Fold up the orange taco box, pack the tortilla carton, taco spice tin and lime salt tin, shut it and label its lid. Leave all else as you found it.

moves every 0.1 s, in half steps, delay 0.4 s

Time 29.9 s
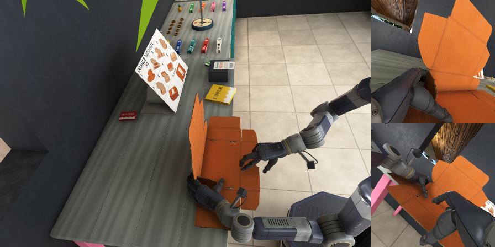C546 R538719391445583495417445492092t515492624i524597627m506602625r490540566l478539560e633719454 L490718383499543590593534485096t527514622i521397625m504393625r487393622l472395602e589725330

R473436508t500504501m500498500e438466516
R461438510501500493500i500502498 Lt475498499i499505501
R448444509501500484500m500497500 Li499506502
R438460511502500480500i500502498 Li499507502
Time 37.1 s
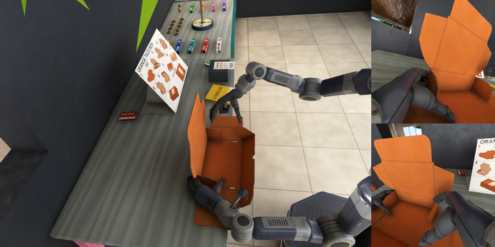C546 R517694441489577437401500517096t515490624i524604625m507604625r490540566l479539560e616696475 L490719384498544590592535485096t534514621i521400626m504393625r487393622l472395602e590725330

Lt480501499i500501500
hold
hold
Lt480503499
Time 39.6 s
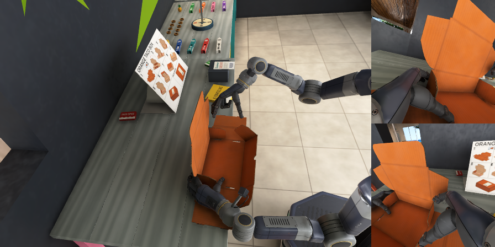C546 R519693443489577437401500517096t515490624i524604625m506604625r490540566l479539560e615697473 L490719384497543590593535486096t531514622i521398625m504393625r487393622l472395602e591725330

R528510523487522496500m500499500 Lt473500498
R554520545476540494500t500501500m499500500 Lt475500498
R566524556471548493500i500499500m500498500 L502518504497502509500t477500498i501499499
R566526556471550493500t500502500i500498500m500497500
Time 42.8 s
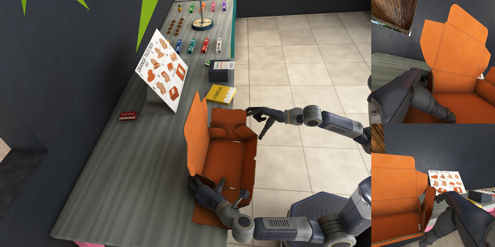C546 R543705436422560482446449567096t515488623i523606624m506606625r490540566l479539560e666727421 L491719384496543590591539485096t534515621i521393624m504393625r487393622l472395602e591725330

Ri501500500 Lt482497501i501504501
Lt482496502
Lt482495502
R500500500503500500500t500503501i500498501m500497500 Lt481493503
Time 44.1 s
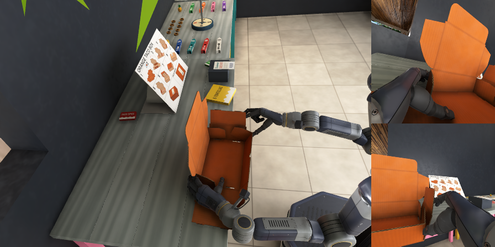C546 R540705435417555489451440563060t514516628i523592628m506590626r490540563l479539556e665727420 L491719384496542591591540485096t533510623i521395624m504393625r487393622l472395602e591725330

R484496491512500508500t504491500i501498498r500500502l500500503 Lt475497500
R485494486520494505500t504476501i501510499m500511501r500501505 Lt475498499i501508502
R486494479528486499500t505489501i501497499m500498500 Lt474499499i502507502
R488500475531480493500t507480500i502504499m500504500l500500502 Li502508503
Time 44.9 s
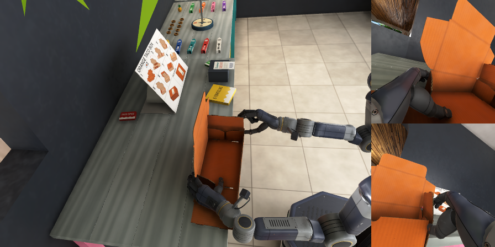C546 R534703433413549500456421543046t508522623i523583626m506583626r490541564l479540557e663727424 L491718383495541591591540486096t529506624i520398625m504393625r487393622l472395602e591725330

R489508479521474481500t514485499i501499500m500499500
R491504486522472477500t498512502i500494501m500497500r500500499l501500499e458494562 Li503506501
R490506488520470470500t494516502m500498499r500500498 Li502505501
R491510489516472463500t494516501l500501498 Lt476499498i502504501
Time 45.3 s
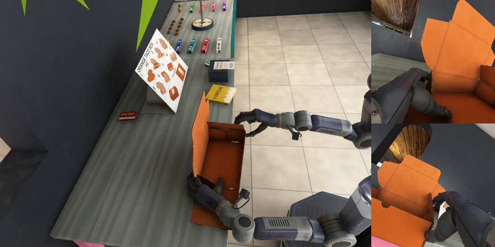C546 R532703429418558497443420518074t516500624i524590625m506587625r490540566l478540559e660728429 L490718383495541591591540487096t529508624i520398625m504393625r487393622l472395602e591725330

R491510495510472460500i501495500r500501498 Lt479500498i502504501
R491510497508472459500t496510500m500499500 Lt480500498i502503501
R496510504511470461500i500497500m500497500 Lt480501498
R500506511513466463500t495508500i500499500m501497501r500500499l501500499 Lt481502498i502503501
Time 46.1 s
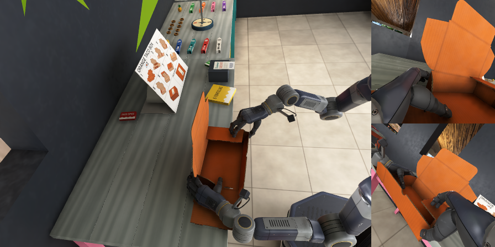C546 R531705427456589486415454472067t520505624i524586625m505587624r490541563l478540557e636716463 L490718383495541591591540487096t530506624i521396625m504393625r487393622l472395602e591725330

R493524499531460502500i500497500m500497501r500499503 Lt483507497
R493530493536464506500t500497500r500500504
R491534489538466506500t500504500i501497501m501499501r500500501 Lt483508497i501502501
R490538488540466504500t500513499i502493501m501497500r500500499l500500499 Lt483509497
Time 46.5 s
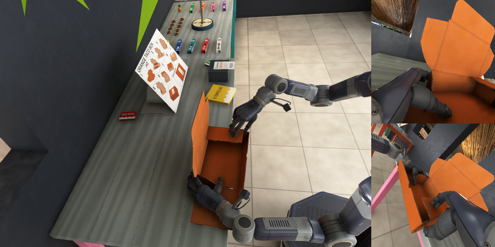C546 R530704430465593489425465444058t515514624i524587625m506586624r490541562l479540556e628706474 L490718383495542591591540487096t531505624i522396625m504393625r487393622l472395602e591725330

R487544488540468501500t501522497i503488501m500492499r500500497l501500497 Lt483510496
R485552489540472499500t502528493i504482500m500486497
R486560495538476492500t501521495i504483500m500487498r500500497l501501497e470472505 Lt483512495
R483568498536480487500t499493501i506498502m501501501r499500503l500500503 Lt483513495
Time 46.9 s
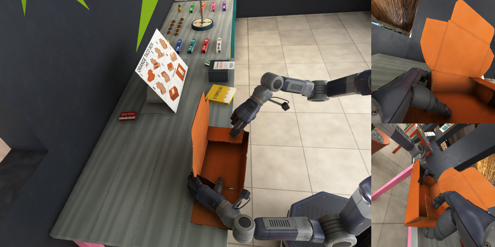C546 R528704430456590501446474420058t515513624i519588624m506584625r491540566l479539559e625701477 L490718383495542591591540487096t530505624i521395624m504393625r487393622l472395602e591725330

R479576502538484483500t499493501i507495502m501503502 Lt483514495
R492506500499500499500t498495501i507494503m501502502 L492508500499500499500t483515494
R492508503496504499500t499501500i507500503m501501501 Lt484517493i503504501
Rt500505500i504499501m501499500r500500498l500500498
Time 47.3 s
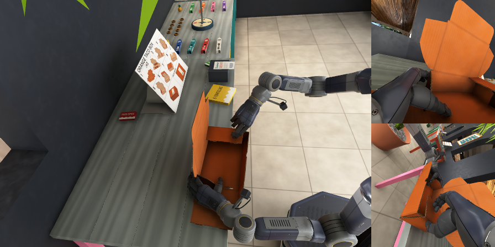C546 R526703429448585509464488408037t517525623i516583623m505571623r491540562l479539556e621696479 L491718383495542591591540487096t529504624i520394624m504393625r487393622l472395602e591725330

R500510500510500495500r500500497 Lt484512494
R501512499l500500497 L503510497499502504500t484512494
Rt500505499i502497500m500498499r500501497 L501510499i501500500
Rt501516496i501491499m500493498r500500498 Lt484512494i501501500
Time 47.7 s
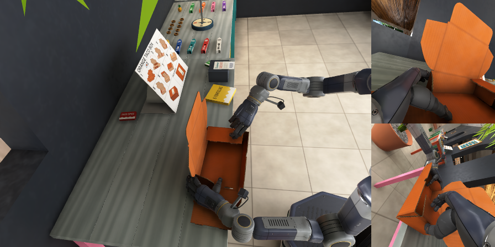C546 R524702429445583507467487406043t515519624i522580625m506574625r490540566l479539560e621696479 L489718383495541591592538488096t528511623i522397625m504393625r487393622l472395602e590725330

R500512500496508499500t501513497i501492500m500495499r500500499l501501499 Lt484513494i500503501
R500512500483518501500t500505499i501492500m500500501r500500502l501500501 Li500504501
R499510501475524501500t501492501i501498501m500511502r500500502l500500502e528532488 Li500505502
R497510503473528502500t502493501i501496500m500509501r500500502l500499502e528534485 Li500506502
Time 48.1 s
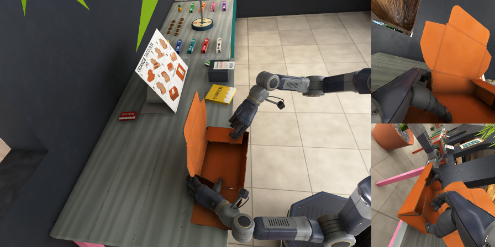C546 R524702429446584509467488406040t515522624i522582625m506572624r490540562l478539557e620695479 L489718383495541591591539488096t527511622i522396624m504393625r487393622l472395602e590725330

R497510503475532501500t503486500i501502500m500511500r500500502l500500502 L503512500499502504500t485512494i500506502
R499506504477534501500t501496500i501498500m500502500r500500502 Lt485511494i500507502
R499506504479536499500t500493500i500504500m500506500
R500506506479536499500t499500500i500500501m500501500 Lt486509495
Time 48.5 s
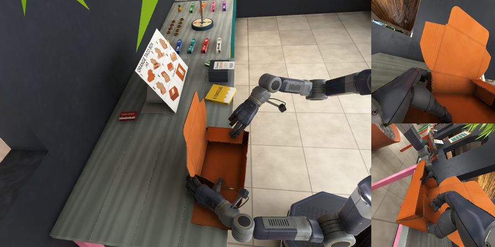C546 R524703429446584503455474415042t514520624i523580625m507575625r490540564l479539558e624699477 L489717383495541591591539488096t527514622i521398625m504393625r487393622l472395602e590725330

R499504504479534499500t500495500i500505500m500505500 Lt487508496
R499504504479534499500t500499500i500501500m500501500 Lt486507497
R497504506482530499500t500494500i500507499m500506500 L503514503497502506500t485506497i500505501
R499504507486526498500t500499500i499502500m500501500 Lt484505497i500504501
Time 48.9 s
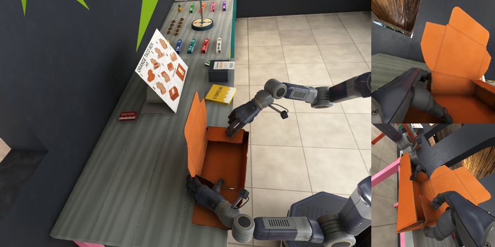C546 R524704430446584502435460435056t515512624i524583625m507582625r490540566l478539559e629707472 L489717383494540591591539488096t527517621i521400626m504393625r487393622l472395602e591725330

R500504506489522498500t500493500i499508500m500507500 Lt484504497i500503500
R499504504490520496500t500498500i499502500m500501500 Lt483503498
R499502504490520496500t500492500i500508499m500508500 L503514503
R499504504489522498500t500497500i500502500m499503500 Lt482503498i501504501
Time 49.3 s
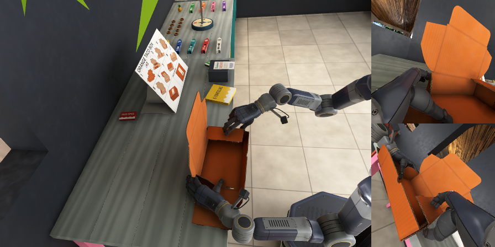C546 R523705432448585502422453460065t515508624i524589625m507586625r490540566l479539559e632713465 L489717383494541591591540488096t527517621i521402626m504393625r487393622l472395602e591725330

R500504506490524499500t500494500i500506500m499508500 Lt482502498i501505502
R503502506496526502500m499506500 Lt481501498
R506500505500530506500t500496500m500505500
R507498504505536510500t501498500i500499500m500499500 Lt480500499i501505501
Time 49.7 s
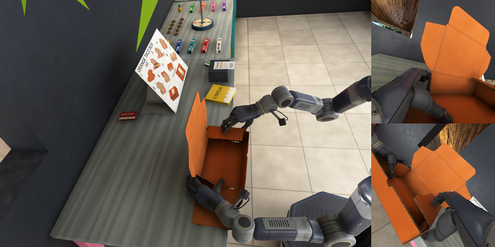C546 R523705433450587502415452477078t515502625i523596625m507593625r490540566l479539559e632716461 L490717383495541591591540488096t527516621i520402626m504393625r487393622l472395602e591725330

R507498504507538510500t501505501i500496501m501497500 L502512504497502506500i501505501
R506498505506538505500t501514501i500492502m500493500r500500498l500500498 Lt479502498i501504501
R503500508503538500500t502522501i500488502m500490500r500500497l501500497 L502514504
R499502510500538492500r500500497 L502514504499502507500t479502497
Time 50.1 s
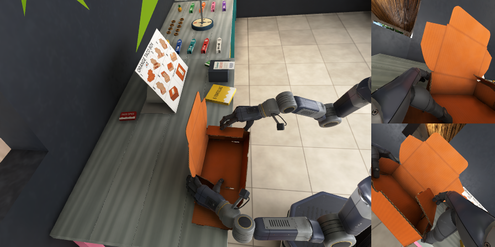C546 R524706435449585511414449498089t514497624i523602625m506599625r490540566l479539559e632719455 L490717383494540591591540488096t526516621i521400626m504393625r487393622l472395602e591725330

R499504507505530483500t502490499i500502499m500504500r500500502l500500502 Li501502500
R500506503513516477500t501480498r500500502l500500502
R501508499517502472500t502478498r500500502e457472512 Li502502500
R503510497523494469500t502487498r500500501l500500501 Lt478501498i502504501
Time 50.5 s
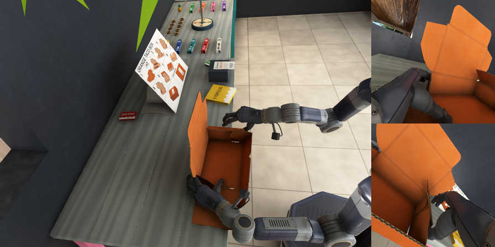C546 R525706437453584528418447521065t514511625i523591627m506590625r490540563l479539557e630720448 L490717383494540591591540488096t526516622i520401626m504393625r487393622l472395602e591725330

R511510497520492472500
R522510491513494480500t500502500i501500500 Li501504502
R532506489508500488500t499506501 L502514504497500509500i501504502
R536504487501506496500t499507501 Lt478500498i501503501
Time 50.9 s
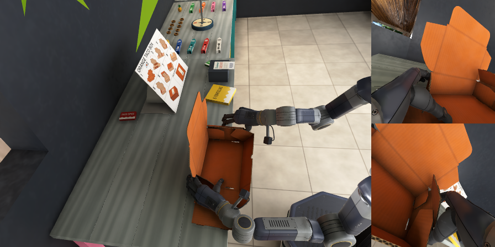C546 R526707439471587541412460524087t515494624i523596625m506596625r490540565l479539559e620715449 L490717383495540591591540488096t526516621i521402626m504393625r487393622l472395602e591725330

R519502488497510500500 L503514503i501503500
R493500490496516502500i502498500 Li501501500
R469500498496514502500 Li501500500
R454500506i502499500 Lt479500498
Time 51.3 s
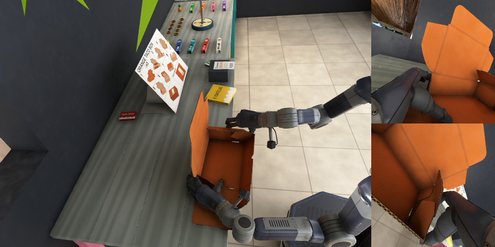C546 R531709437482586548407469519087t515495624i523597625m506596625r490540566l478539560e617714449 L490717383494540592590541488096t526517621i521401626m504393625r487393622l472395602e591725330

R461500507
R482500502t503501501 Li501501500
Lt480499498
Ri502501500
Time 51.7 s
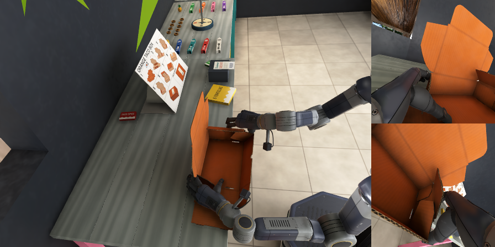C546 R529709437486587547409469529083t512497624i523595625m506596625r490540566l478539560e614712447 L490716383494540591590541488096t525515622i521400626m504393625r487393622l472395602e591725330

Rt502501500
R506502500503492497500t502501500i502501501 Li500502501
R520502502505480494500t502501500 Lt479500498
R535502500505480494500 Lt482500498i500503501
R545502493t499500500 Lt483500498
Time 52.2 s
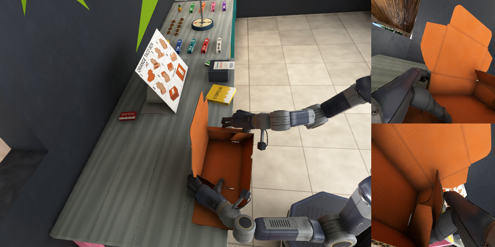C546 R526709438485587547409469529083t514497625i524595625m506596625r490540566l478539560e612710447 L490717383494540591590541488096t525515622i521400626m504393625r487393622l472395602e591725330

R546500486499500499500 Lt484499498
R540500483497506500500i501498500 Lt485500498
R528500482496516502500i501497500e495500493 Lt486500499
R511500483492526503500 L499514501
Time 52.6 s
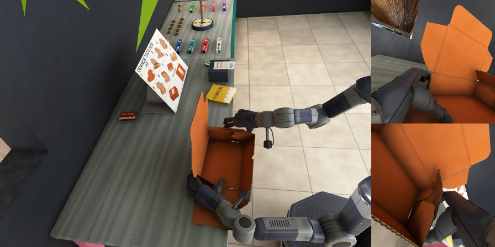C546 R530709438483586548406471519084t516498625i524598626m506596625r490540566l478539560e616713448 L490716383494540591590541488096t525516622i521399626m504393625r487393622l472395602e591725330

R490500488492528503500 Lt485499499
R472500495494520503500i500499500 Li500501500
R459500503496510502500
R454500509500502500500t501500500 Li501501500
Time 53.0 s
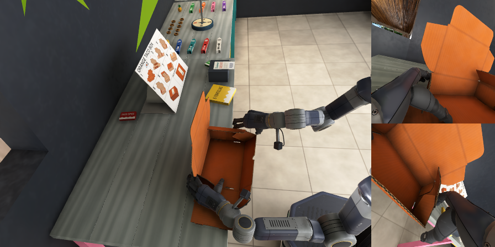C546 R538709435486587547408471525083t515498625i524597626m506596625r490540566l478539560e619715447 L490717383494540591590542488096t527516621i521400626m504393625r487393622l472395602e591725330

R455500513503490500500i501501499 Li501503501
R461500516507478501500t501501500 Li501502501
R474498514507480501500i502502499 Li501504501
R490500507504490501500i502502500 L502512507497502506500t484500499i502505501
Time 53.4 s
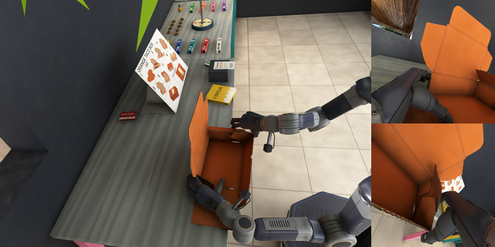C546 R534709434491589545413471541083t514497624i524594626m506596625r490540566l478539560e612711444 L490717383494540591590542488096t528515621i520400626m504393625r487393622l472395602e591725330

R499500501t500502500i502502500
Rt500503501 Lt484499499i502506502
Li502507502
R500494500506500508500
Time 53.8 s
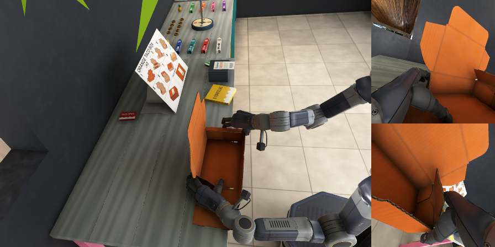C546 R525709437486587547410470530084t515496624i523594625m506596625r490540566l478539560e611710446 L490717382493540591590542489096t528515621i520398625m504393625r487393622l472395602e591725330

R500488497515500522500i501501500 Li502506501
R501484496519494529500 Lt484500499i501506501
R501484493521486525500 Li501504501
R500490489519478518500 Lt484501499
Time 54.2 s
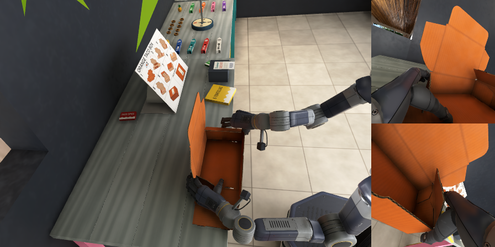C546 R525709438485587547409469529084t515497624i524596625m506596625r490540566l478539560e612710447 L490717382493540592590542489096t528514621i521399626m504393625r487393622l472395602e591725330

R498496487517472508500i500500501e536512520
R497500486517468497500e525504523
R497506486515468484500t501503500 Li501505501
R497510486513470477500
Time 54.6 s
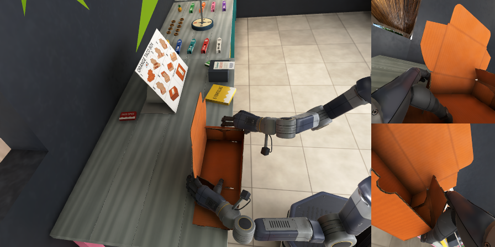C546 R524706437468576557416450519084t515497625i524597625m506596625r490540566l478539560e618714448 L490717383493540592590542488096t528514621i521402626m504393625r487393622l472395602e591725330

R497512486512470476500i501498500
R497512489510472471500t501502500
R498514493510476468500i502496500
R496516499510482466500t502502501
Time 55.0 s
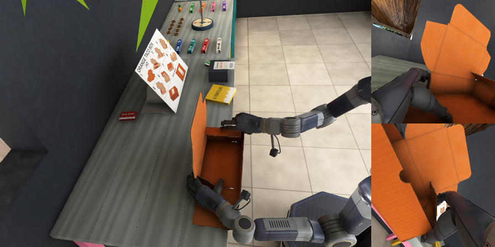C546 R523705434456569557413451493084t514498624i523598626m506596625r490540566l478539560e624716452 L490717382493540592590542488096t528514622i521402626m504393625r487393622l472395602e591725330

R493518502510488463500i502496500 Li500504501
R493514505507494471500
hold
Ri500499501
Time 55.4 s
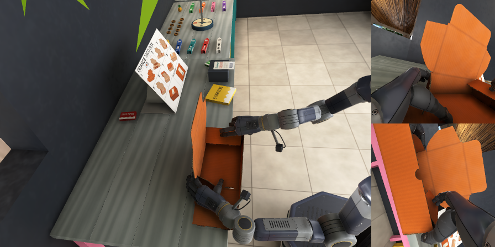C546 R523708431458573554409471470084t515498624i523598625m506596625r490540566l478539560e621713456 L490717382493540592590542488096t528515621i521403626m504393625r487393622l472395602e591725330

R500502503499502499500t499504501 Li501505501
Rt499505501i499500501m501498501 Lt484501498
Ri499500500
R497504506497506492500
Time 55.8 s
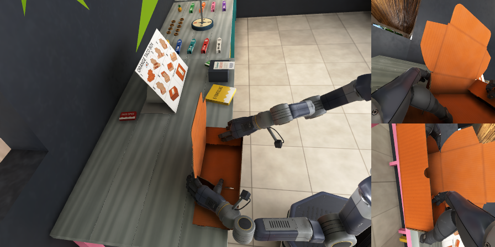C546 R522710431469577556408490463085t516496624i525594625m506597625r490540566l478539560e614707458 L490717382493540592590542488096t528514622i520403626m504393625r487393622l472395602e591725330

R495510509491512478500m501497500
R495512512488518472500t499506501i500501500
R495510514489524474500
R496510516491528478500
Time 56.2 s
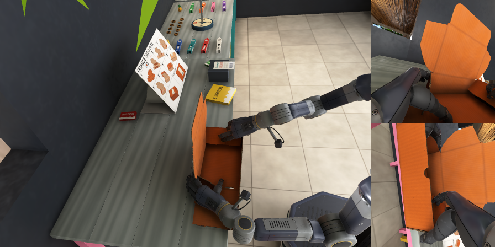C546 R522710431470577556408491463085t516496624i524595626m506597626r490540566l478539560e614707458 L490717383493540592590542488096t528514621i520403626m504393625r487393622l472395602e591725330

R496510519491532481500t499506500m499495500 L502512504
R499510521492534485500
R501508523493534490500m497491501 Lt484503498i501504501
R504516523494526489500
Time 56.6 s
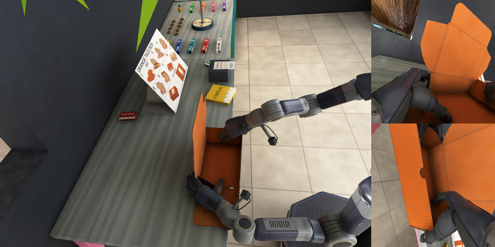C546 R522712432490585552404505473085t516497624i524596626m508598625r490540566l478539560e606702456 L490717383493540592590542489096t528514621i521403626m504393625r487393622l472395602e591725330

R505524521498516482500m496489502
R506534520501510476500t500503501m496489502
R505536521502508474500m496490501 Li500501500
R505526518501506482500m496492501 Li499500500
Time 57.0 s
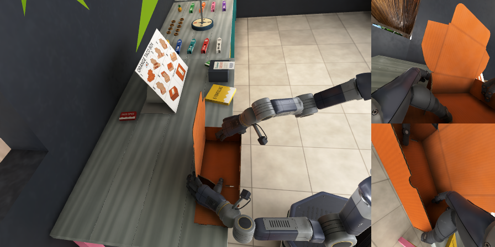C546 R522713433508588547401513492084t515499624i524596626m509601624r490540566l478539560e601698452 L490717383493540592590542488096t528512622i521405627m504393625r487393622l472395602e591725330

R505522518500508489500t501505501 Li500499500
Rt502506501m496492500l501500501 Li500499500
R505524518 Lt484506497i500499500
Rt502505501i501500499m497493500r500501501l501501501
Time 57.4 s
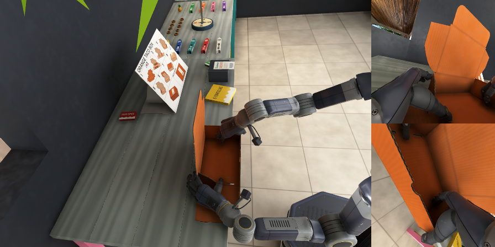C546 R523716434520586547403525495084t514497624i524596626m508596625r490540566l478539559e597695450 L490717383493540591590543488096t528511623i522406627m504393625r487393622l472395602e591725330

R508510515496502496500t501504501i501501499m497494500 Li500499500
R512490514489492503500t501505502i501500500m497493500e516510523 Lt484507497i500493498
R513480515483482506500t501503501e524512533 Li500491498
R512480519479474505500t500503501i500498500m498494500r500499499 Li500492498
R511488521479470499500t500499500i500498500m499496500
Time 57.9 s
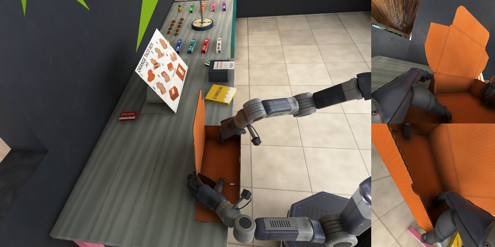C546 R523716434521586547404527495084t515497624i523596625m506596626r490540566l479538559e597694450 L490717383493540592589543488096t528511623i521404627m504393625r487393622l472395602e591725330

R506498522481470496500t499496499m500496500
R501502520487476496500t499497499i500498500m502498499l500500499
R499504516496484499500t500507501i499494501m502495500r500500499l500500498
R498506511501488501500t501519501i499489501m501490499r500500497l500500497
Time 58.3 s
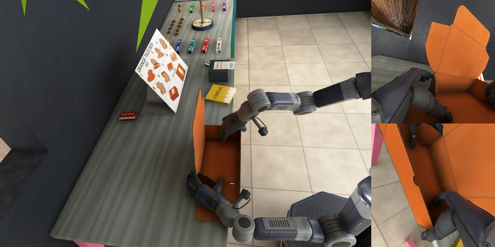C546 R524713435511591539405522476077t516501625i524596625m504592626r490541566l479539560e601697455 L490717384494540591590543488096t528512623i521395624m504393625r487393622l472395602e591725330

R497508509504488501500t501525500i499487501m500487499
R496506507504486501500t500510499i500495500m500493499r500500497l501500497
R496506504503486500500t501509498i500494499m500490499r500500497
R496506504503486503500t502512497i500490498m499485498r500501498l500501498
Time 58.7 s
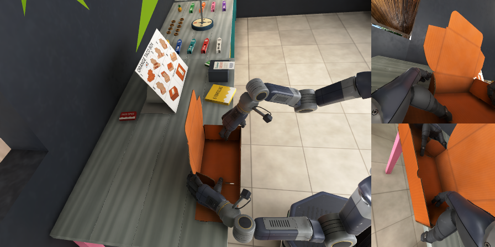C546 R524712437504594533413520454077t515500625i524593625m506591625r490540565l479539559e604697459 L490717384493540591590543488096t528511623i521395624m504393625r487393622l472395602e592725330

R497504503504484504500t501513497i500490498l500500498
R497502500506478505500t500507499i500495500m500491499l500500499
R497504500505468510500t500499501i500501501m500496500r500500502l500500501
R497504500503460511500t500490502i501506501m500503501l500500503
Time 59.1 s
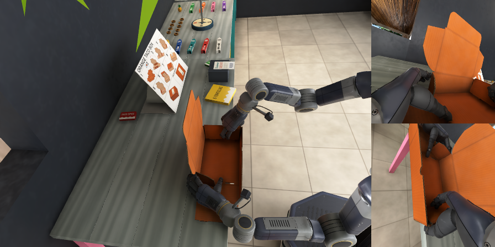C546 R523712437499593536419520444049t515518625i523581626m506582624r490540561l479540556e604697459 L490717384493540591590543488096t528511623i521395624m504393625r487393622l472395602e591725330

R497504497503456511500t500493501i501503500m500503501l500500503
R497504497503456514500t500494500i501502500m500503501r500500502l500500503
R497506500503456514500t499500500i500499500r500500504l501499503
R496506502505458513500t500505500m500499500l501499502
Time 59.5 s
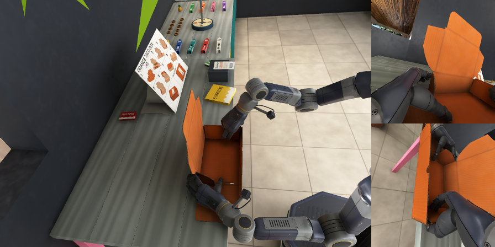C546 R522713437487592537431518430033t515525623i523573625m506573624r490541560l478540555e606699461 L490717384493540591590543488096t528511623i521395624m504393625r487393622l472395602e591725330

R496506502507460510500t500510499i499496500m500496499r500500501l501500500
R495510506512466508500r500500498l500500498 Lt484507496
R490512510516474506500t500506499i500496500m500497500 Li501499499
R492510509513482504500t500504500i500496500m500497500r500501498l500500498
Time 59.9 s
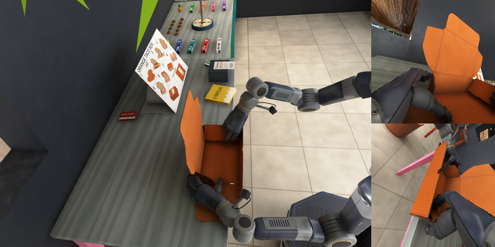C546 R520714437465589531457514411044t515518624i524577625m506577625r490540564l478540559e610701463 L490717384493540591590543488096t528511623i521395624m504393625r487393622l472395602e591725330

R495506506509490503500t500503500 Li501498499
R497504506t500503499i500495499m500497499
R500504506503500500500i500495499
Li500497499
